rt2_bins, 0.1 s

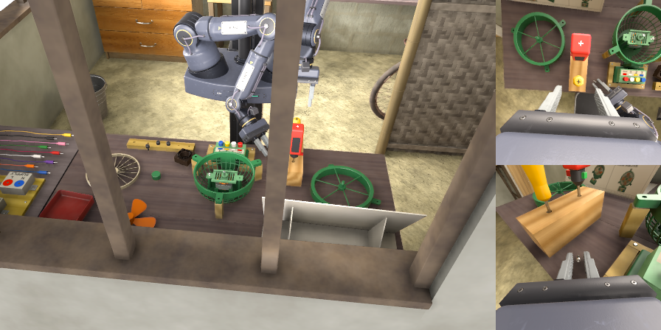R 384 140 17, 59 62 -52, 72 -69 0, 20. L 389 232 255, 26 0 -97, -1 -100 0, 64. Base. Camera 1611 174 1085, -73 -7 -68, -10 99 1

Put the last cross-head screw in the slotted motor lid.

0 128 128 128 128 128 128 208 128 128 128 128 128 128 107 128 128 128
